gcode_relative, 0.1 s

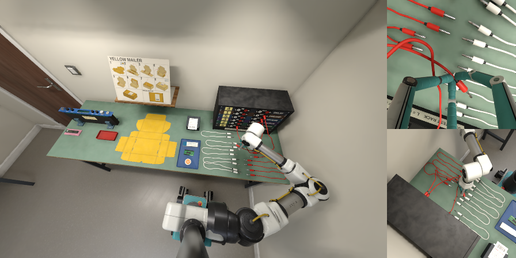R 519 -304 919, 8 -5 -100, 11 99 -4, 0, tips 0 -2 199, 10 7 199, -4 3 201. Base. Camera 74 1 1861, 50 9 -86, 16 -99 -1

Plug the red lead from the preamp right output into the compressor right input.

G91 G1 X16.8 Y3.0 Z6.0 A-0.4 B-1.9 C-7.4 S40.1
